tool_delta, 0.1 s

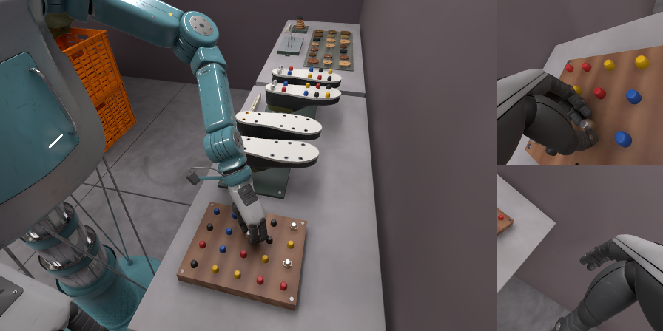R -199 346 96, 0 100 0, 94 0 -34, 96, tips 15 -12 123, 21 106 124, 4 106 125. L -7 571 378, 0 100 0, -60 0 80, 18, tips 15 -30 124, 24 -64 125, 6 -62 125. Base. Camera 586, -1 68 73, 100 1 0

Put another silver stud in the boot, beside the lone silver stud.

R500500500 L500500501500500500482t500495500i500504500m500505500
